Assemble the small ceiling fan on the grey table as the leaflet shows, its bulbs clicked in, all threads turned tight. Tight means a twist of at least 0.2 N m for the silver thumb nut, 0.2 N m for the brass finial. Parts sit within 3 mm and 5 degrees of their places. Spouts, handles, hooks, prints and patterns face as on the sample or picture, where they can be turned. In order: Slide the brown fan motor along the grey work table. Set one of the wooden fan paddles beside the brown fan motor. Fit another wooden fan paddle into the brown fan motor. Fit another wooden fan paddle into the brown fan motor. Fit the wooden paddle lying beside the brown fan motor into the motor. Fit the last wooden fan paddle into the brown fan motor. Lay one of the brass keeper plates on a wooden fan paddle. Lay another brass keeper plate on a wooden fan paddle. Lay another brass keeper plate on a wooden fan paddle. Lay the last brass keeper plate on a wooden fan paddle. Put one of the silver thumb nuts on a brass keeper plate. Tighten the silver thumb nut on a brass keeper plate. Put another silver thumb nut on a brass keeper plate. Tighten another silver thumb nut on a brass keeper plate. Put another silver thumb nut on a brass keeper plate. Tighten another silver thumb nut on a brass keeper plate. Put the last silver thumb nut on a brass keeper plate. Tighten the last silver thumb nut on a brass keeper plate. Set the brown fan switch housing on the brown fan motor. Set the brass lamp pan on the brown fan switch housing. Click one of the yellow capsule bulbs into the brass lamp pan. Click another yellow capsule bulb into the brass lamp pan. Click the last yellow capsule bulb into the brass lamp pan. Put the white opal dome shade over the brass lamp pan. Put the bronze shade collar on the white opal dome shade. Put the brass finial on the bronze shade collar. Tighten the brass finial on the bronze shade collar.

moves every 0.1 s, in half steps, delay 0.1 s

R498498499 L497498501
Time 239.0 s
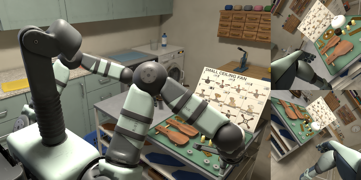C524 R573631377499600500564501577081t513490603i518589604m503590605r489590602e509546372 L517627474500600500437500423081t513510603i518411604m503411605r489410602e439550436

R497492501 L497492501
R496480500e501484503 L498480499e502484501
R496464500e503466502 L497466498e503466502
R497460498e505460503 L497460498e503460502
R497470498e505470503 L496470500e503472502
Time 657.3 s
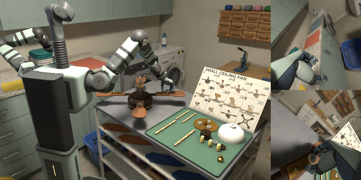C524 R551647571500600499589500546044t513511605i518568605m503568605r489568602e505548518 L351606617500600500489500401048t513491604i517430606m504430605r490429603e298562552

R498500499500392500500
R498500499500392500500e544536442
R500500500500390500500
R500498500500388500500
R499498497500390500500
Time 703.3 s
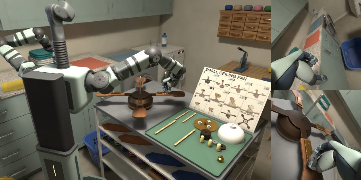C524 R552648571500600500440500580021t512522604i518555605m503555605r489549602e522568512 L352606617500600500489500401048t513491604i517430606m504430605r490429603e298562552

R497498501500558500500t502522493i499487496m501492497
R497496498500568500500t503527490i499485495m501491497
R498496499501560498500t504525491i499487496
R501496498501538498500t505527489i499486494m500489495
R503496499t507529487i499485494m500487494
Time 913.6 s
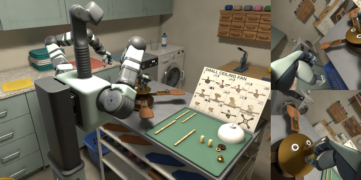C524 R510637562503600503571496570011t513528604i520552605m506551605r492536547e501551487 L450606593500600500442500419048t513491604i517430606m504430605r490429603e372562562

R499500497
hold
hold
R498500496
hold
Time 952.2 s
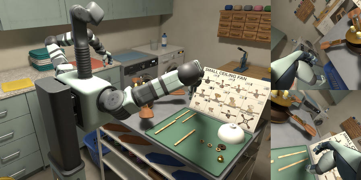C524 R581633520497600500526500597044t513511605i520568605m506567605r492534555e549567434 L450606593500600500442500419048t513491604i517430606m504430605r490429603e372562562

R582508426499536497500e506518471
R582506426498538499500
R585508426498538499500
R584508427499538497500
R583508429499538497500
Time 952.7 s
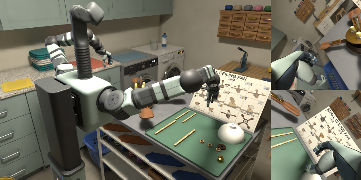C524 R604636502498600500557501582044t513511605i520568605m506567605r492534555e551571426 L450606593500600500442500419048t513491604i517430606m504430605r490429603e372562562

R584508427498538499500
R580510430498536499500
R574516435499536497500
R549528456499532497500
R522538476500524500500
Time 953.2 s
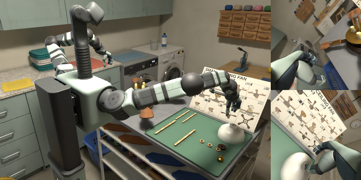C524 R626639484499600500581500559044t513511605i520568605m506567605r492534555e552575427 L450606593500600500442500419048t513491604i517430606m504430605r490429603e372562562

R505526492500514500500
R498508499
hold
hold
hold
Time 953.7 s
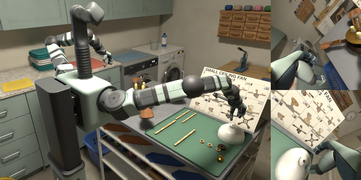C524 R629644481499600500587501549044t513511605i520568605m506567605r492534555e553578429 L450606593500600500442500419048t513491604i517430606m504430605r490429603e372562562

hold
R497498501
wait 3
R497518498
R497536498
R497548498
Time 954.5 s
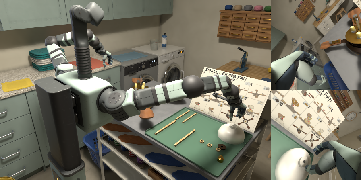C524 R629646481500600500587500549044t513511605i520568605m506567605r492534555e554578429 L450606593500600500442500419048t513491604i517430606m504430605r490429603e372562562

R498546499
R498538499
R498526499
R497514498
hold
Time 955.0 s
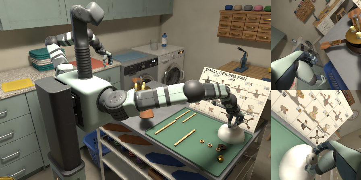C524 R629657481499600500587501549044t513511605i520568605m506567605r492534555e555583429 L450606593500600500442500419048t513491604i517430606m504430605r490429603e372562562

hold
Rt500502500i500498500m500499500
Rt500505500i500495500m500495500
hold
Rt500505500i500495500m500495500
Rt500505500i500496500m500495500
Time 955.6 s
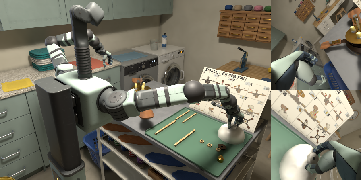C524 R629657481499600500587500549037t513514605i520564605m506564605r492534555e555583429 L450606593500600500442500419048t513491604i517430606m504430605r490429603e372562562

Ri500496500m500496500
Rt500505500i500496500m500495500
Rt500500499i500496500m500495500
Ri500496500
Ri500496500m500501500
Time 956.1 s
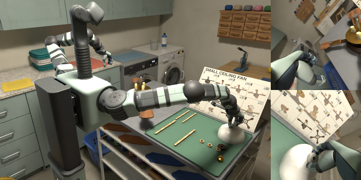C524 R629657481500600500587500549029t513517605i520558605m506558605r492534555e555583429 L450606593500600500442500419048t513491604i517430606m504430605r490429603e372562562

Ri500495500
Ri501500500m500499500
Rt501510499i500497499m499495499r500500499
Rt501518497i499494498m499490497r500500497
Rt501520496i498492498
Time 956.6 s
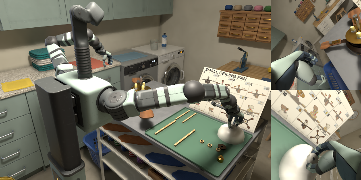C524 R629657481500600500587500549028t513516604i520556605m505557605r492534555e555583429 L450606593500600500442500419048t513491604i517430606m504430605r490429603e372562562

Rt501519495i498491497m500490496
Rt501519495i499490497m500489497r500500498
Rt501520495r500500498
Ri499490497r500500498
R498498499t501521494m500489496r500500498
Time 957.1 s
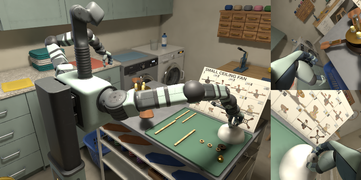C524 R629657481500600500587500549025t513518604i520554605m505556605r492534551e555583429 L450606593500600500442500419048t513491604i517430606m504430605r490429603e372562562

R493488503500498500500t501522494r500500498
R486474510500496500500r500501498e498492496
R465460530500490500500e495482492
R441452548500484500500
R428448561500480500500t502522494r500501499
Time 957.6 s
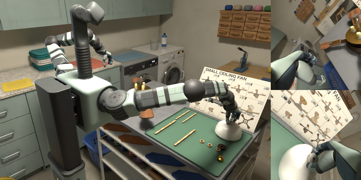C524 R624652485500600500585501553025t513518604i520554605m506556605r492535548e554581428 L450606593500600500442500419048t513491604i517430606m504430605r490429603e372562562

R423446565500478500500
R424446568500478500500
R424446568500476500500
R423448565500478500500
R424448563500478500500
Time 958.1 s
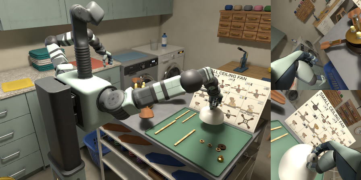C524 R605638503500600500572500569025t513518604i520554605m506556605r492536548e551571428 L450606593500600500442500419048t513491604i517430606m504430605r490429603e372562562

R424448563500478500500
R425448566499478502500e487476532
R425448566499478502500
R426448565500478500500
R424446563502478501500
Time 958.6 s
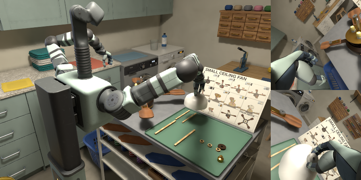C524 R585625520500600499557501582025t513518604i520554605m506556605r492536548e547564435 L450606593500600500442500419048t513491604i517430606m504430605r490429603e372562562

R424448563502478501500
R423448565500476500500
R426448565500478500500
R426448565500478500500
R426448565500478500500
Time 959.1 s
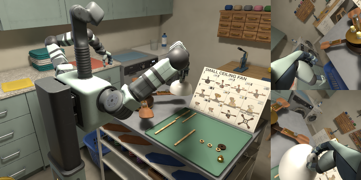C524 R565612537500600499539501592025t513518604i520554605m506556605r492536548e541555446 L450606593500600500442500419048t513491604i517430606m504430605r490429603e372562562

R424446563500476500500
R426446562502478501500
R426446562503478499500
R424448563501478498500e458492563
R424450563500476500500
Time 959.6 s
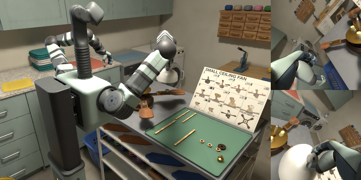C524 R546598554501600499519500598025t513518604i520554605m506556605r492536548e531549460 L450606593500600500442500419048t513491604i517430606m504430605r490429603e372562562

R428458561500476500500
R449488543500480500500
R472518522500484500500
R492522505
R500508496
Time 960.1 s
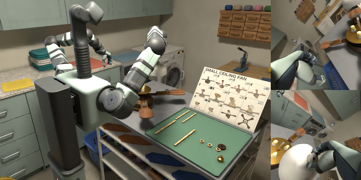C524 R532595567501600499501501600025t513518604i520554605m506556605r492536548e522550473 L450606593500600500442500419048t513491604i517430606m504430605r490429603e372562562

hold
hold
hold
hold
hold
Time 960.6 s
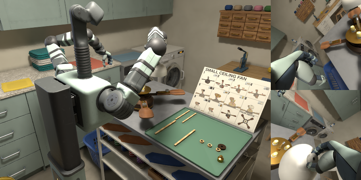C524 R532596566501600499501501600025t513518604i520554605m506556605r492536548e522550473 L450606593500600500442500419048t513491604i517430606m504430605r490429603e372562562

R503500495
R502500494
hold
hold
hold
R476498501501498498500
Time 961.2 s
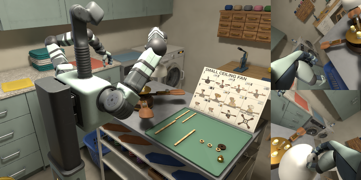C524 R532596566501600499501501600025t513518604i520554605m506556605r492536548e523550472 L450606593500600500442500419048t513491604i517430606m504430605r490429603e372562562

R449498506
R431500508501500498500
R424500509
R423500510501500498500
R425502510
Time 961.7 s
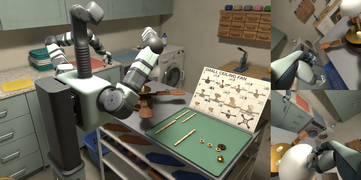C524 R519596568502600499501501600025t513518604i520554605m506556605r492536548e519548474 L450606593500600500442500419048t513491604i517430606m504430605r490429603e372562562

R439510506501500498500t503522493r500500499
R458514502
R478510501
hold
hold
